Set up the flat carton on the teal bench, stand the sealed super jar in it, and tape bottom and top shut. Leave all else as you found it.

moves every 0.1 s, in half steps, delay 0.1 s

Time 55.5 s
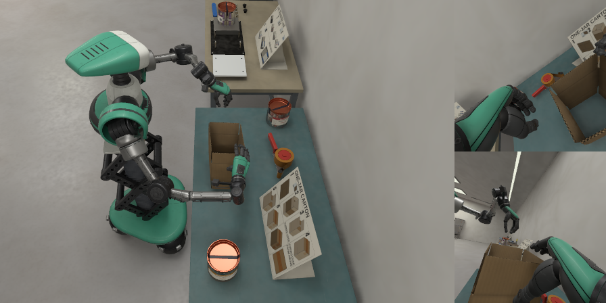C550 R521787484484558580523423560096t515488623i521604625m504606626r487607622l471605602e446790441 L509767550501600500400501491013t515466624i521439625m504437625r487440622l472438609e457748624

R502488525492478442500 Lt501493498i500504499m500504499
R500492515494488463500 Lt501486494i500508497m500505498l500501500
Lt500502500i500499500m500501500
R498498499 Lt500496499i500503500m500502500
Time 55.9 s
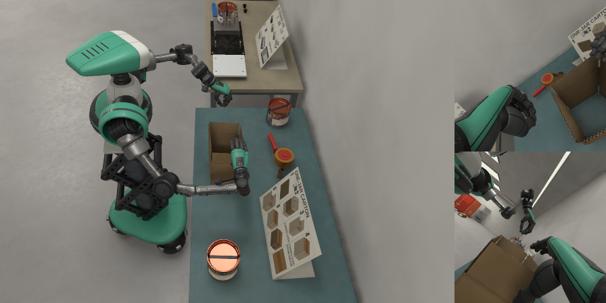C550 R522786488494565576494424564096t515488623i521604625m504606626r487607622l471605602e450788443 L509767551500600500400500491000t516456621i521445624m504443624r487442622l473440609e457748625

Lt502488496i499508498m501504499
Lt499506502i500498501m500500501
Lt500503501i500499500m500500501
R502500501 L499500502t500508503i500497501m500497501
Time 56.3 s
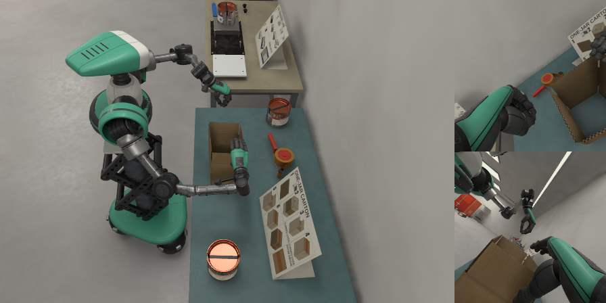C550 R522785488493564576495423564096t515488623i521604625m504606626r487607622l471605602e450788443 L509767551500600500400500491000t515459622i521444625m504444625r487442622l473440609e457748625

L501502503
Lm500499500
L500500500
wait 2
R501508513500498500500 L502532496500498500500e497510503
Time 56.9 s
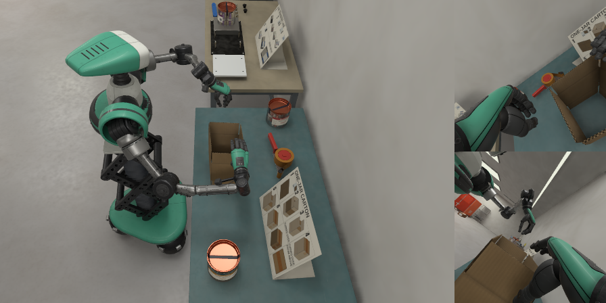C550 R522786488493564576495423564096t515488623i521604625m504606626r487607622l471605602e450788444 L509768551500600500400500491006t515464624i521442625m504443625r487442622l473440609e457748625

R504518526 L503566493e494524504
R503524528 L503582493e492536503
R499528522 L503580488e496534500
R498528519 L504564471
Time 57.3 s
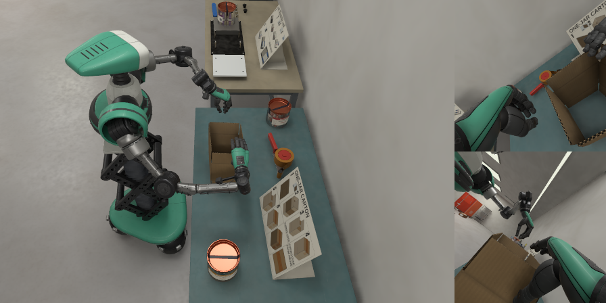C550 R523790492493564576494423564096t515488623i521604625m504606626r487607622l471605602e450790446 L510781549500600500400500490006t515464624i521442625m504443625r487442622l473440609e456754625

R497526518e497506503 L504546454
R498516510 L505524443
L505512437
L505512437
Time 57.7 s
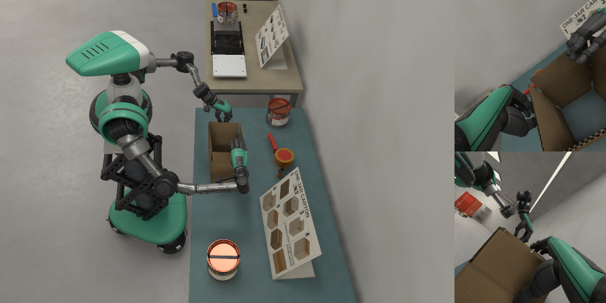C550 R523794495493564576494423564096t515488623i521604625m504606626r487607622l471605602e450791446 L511790540500600500400500490006t515464624i521442625m504443625r487442622l473440609e460757616

L506520440i501500500
Rt501502501 L506534446
L505546452i501497501
Rt502505502 L502554464
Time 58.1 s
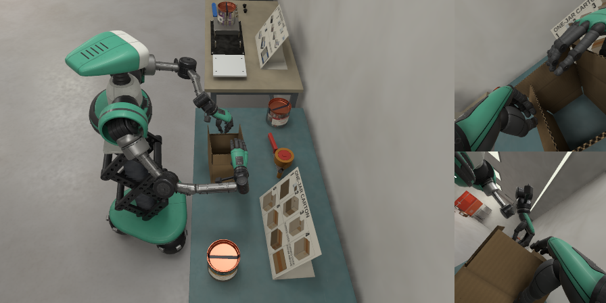C550 R522794495493565576494424565096t514484622i521604625m504606626r487607622l471605602e450791446 L512795528500600501401500490005t515464624i521445624m504443625r487442622l473440609e462759605

Rt502506502 L502548481i501496501
Rt502506502 L499496508498500499500i501496501e500494511
Rt502506502 L496444535
L493440567i500499500
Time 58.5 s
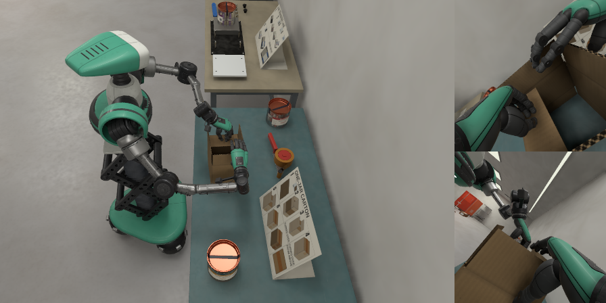C550 R523794495493565576494424564096t515488623i521604625m504606626r487607622l471605602e450791446 L512798526501600500401501490006t515463624i522442625m504443625r487442622l473440609e462759607

R498496504498500499500 L490470585
R499488506487500499500t500499500 L492522575i499501500
R499480508477500499500t499498500 L496562550e474522545
R499476508473500497500t499498500 L498570514
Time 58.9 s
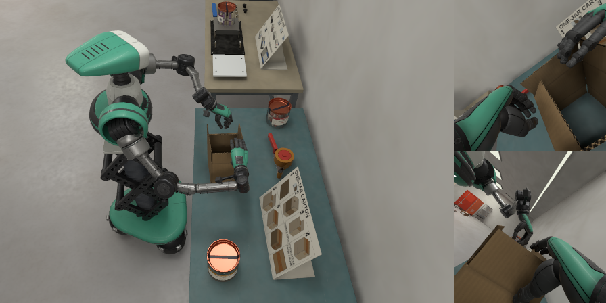C550 R522793496493569572494428569096t516490624i521604625m504606626r487607622l471605602e450790445 L511796541501600499401501490007t515464624i521442625m504443625r487442622l473440609e457761620

R499476508471500496500 L501554492
R499476508471500496500t500499500 L501530487
R499478508471500496500 L500510496
R500476511471500496500
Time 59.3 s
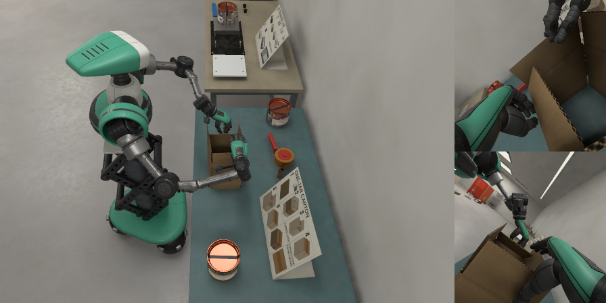C550 R522789497495583555492444583096t515488623i521604625m504606626r487607622l471605602e452785442 L511806541501600500401501490006t515464624i521442625m504443625r487442622l473440609e456764619

R497478516473500497500
R495486533473500497500
R493498551473500497500
R495510559477500499500
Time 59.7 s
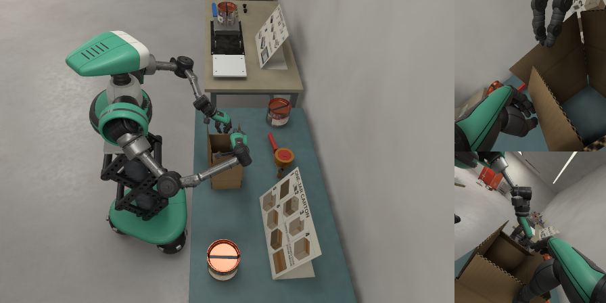C550 R522786503497594534491466594096t515486622i521604625m504606626r487607622l471605602e456781443 L511806541501600500401501490006t515464624i521443625m504443625r487442622l473440609e456764619

R495522557481500498500
R494536550484500497500t500505502 Li501500500
R493546541482500497500t501509503
R495552526479500498500t501510504
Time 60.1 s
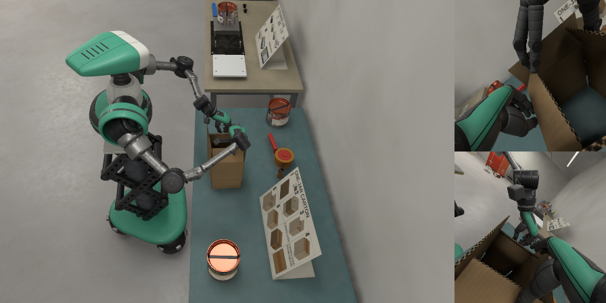C550 R521791512498598521491479597096t514482621i521604625m504606626r487607622l471605602e459781446 L511806541501600500401501490006t515464624i521443625m504443625r487442622l473440609e456764619

R499554513478500499500t502510504
R501552503477500499500
R502550496478500499500t503506502
R501538494487500501500m500499500
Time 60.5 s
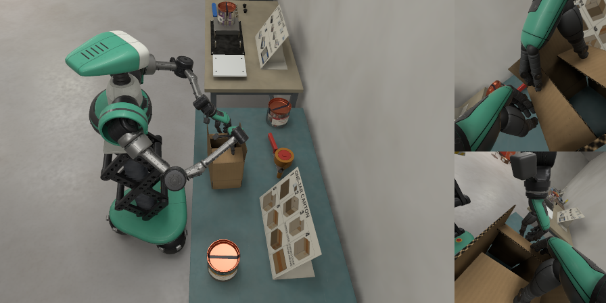C550 R521801514500600502490498599096t514492624i521605625m504607625r487607622l473605602e460781448 L511806541501600500401501490006t515464624i521442625m504443625r487442622l473440609e456764619

Rt503500500
Rt503498499
R502514496499502502500t503497499l499499501
Rt503496499m501498501 Li500501500
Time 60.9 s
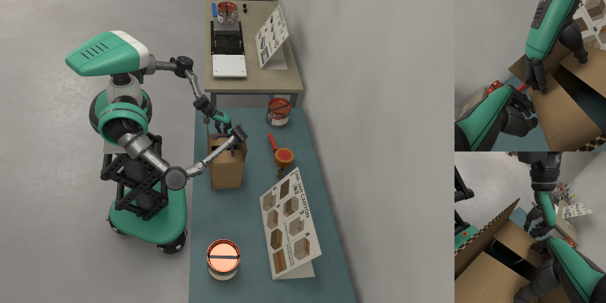C550 R521802514501600501490500599096t515493624i521605625m504608625r487607622l473605602e460781448 L511806541501600500401501490006t515464624i521442625m504443625r487442622l473440609e456764619

Rt503495499l498499501
Rm500498501
Rt502496499
Rt502496499
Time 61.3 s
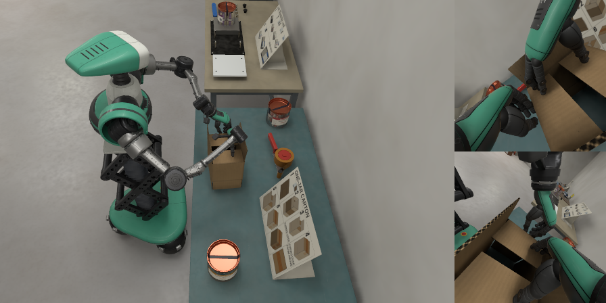C550 R521802514501600501490499599096t516489623i521605625m504607625r487607622l473604602e460781448 L510806541501600500401501490006t515464624i521442626m504443625r487442622l473440609e456764619

R501512494m501498501l497500500 Li500502499
Rt501497499
hold
Li500501500
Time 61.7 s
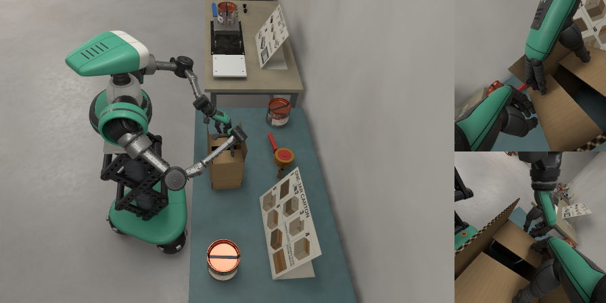C550 R521802514501600501490499599096t516487623i521605625m504607625r487607622l472603603e460781448 L510806541501600500401501490006t515464624i521443625m504443625r487442622l473440609e456764619

Rt501498499 Lt500501500i500499500m500499500r500499500l500499500
R501508494497500503500t502498499 L476486509
R500504496497498503500t501498499 L441466525501502498500i500499500
R499500497m501497501l497502499 L414460522500506489500t500507500i500493500m500494500r500494500l500494500e478488547
